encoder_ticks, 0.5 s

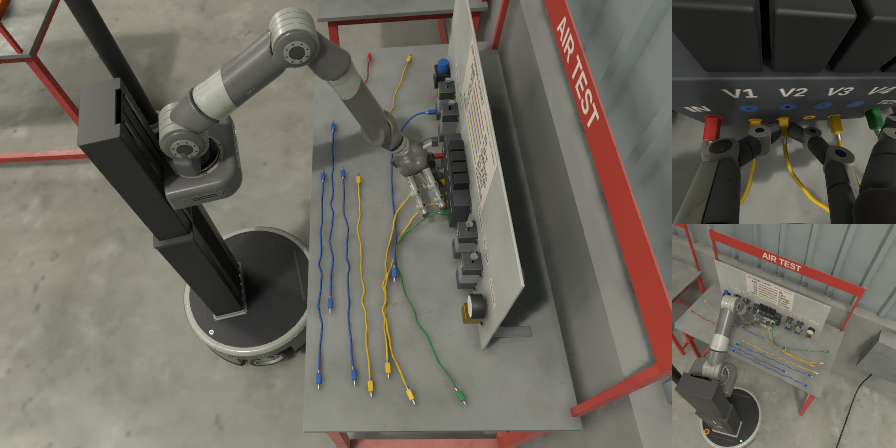R joints 1 51 -2 107 47 -24 69, 734 -98 65, 60 -27 -75, -33 -94 8, 6, tips 0 -16 174, 30 126 156, 0 14 177, -30 128 153. Torso joints 871. Base. Camera 343 -923 1368, 3 50 -87, 97 -21 -8
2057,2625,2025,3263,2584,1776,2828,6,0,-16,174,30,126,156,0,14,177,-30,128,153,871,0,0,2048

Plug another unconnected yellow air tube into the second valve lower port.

2063,2629,2029,3257,2573,1774,2827,0,0,11,160,30,126,156,0,-29,150,-30,126,156,871,0,0,2048
